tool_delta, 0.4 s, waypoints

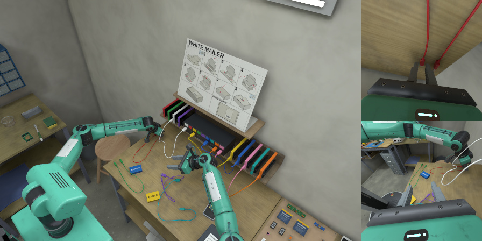R -51 1025 769, -81 47 35, 40 -1 92, 51. L -148 1228 1155, 27 88 39, -82 0 57, 19. Base. Camera 1256, -1 69 72, 100 1 0

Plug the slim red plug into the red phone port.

R500500500 L507500512499500499500 B500500500
